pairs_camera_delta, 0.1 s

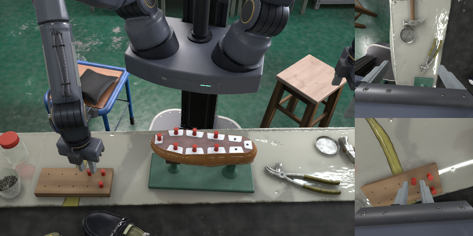R -256 142 990, 0 67 74, 97 17 -15, 25. L 431 -55 905, 0 67 74, -4 74 -67, 110. Base. Camera 886, 0 -67 -74

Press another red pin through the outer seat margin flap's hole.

R: position x=+0 y=+10 z=+11 rotation rx=-0.1 ry=+0.0 rz=+0.0 | L: position x=+0 y=+0 z=+0 | base forward=+0 left=+0 turn_left=+0.0
